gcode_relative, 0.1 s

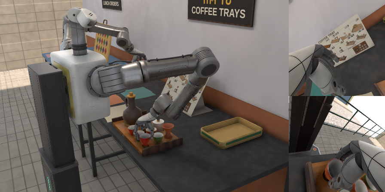R 334 -51 74, 0 0 -100, -64 77 0, 50, tips 13 14 134, 26 80 136, 7 80 135, -11 47 60. L 587 370 320, 0 0 -100, -100 -1 0, 74, tips 11 -6 134, 26 -96 136, 7 -95 136, -11 -43 71. Base. Camera -377 -1197 828, 50 79 -36, 84 -55 -4

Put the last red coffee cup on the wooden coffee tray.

T1 G91 G1 X0.3 Y-0.1 Z-1.0 A-0.5 B-0.6 C0.0 S35.1
T2 G91 G1 X0.0 Y0.0 Z0.0 A0.0 B0.0 C0.0 S74.0
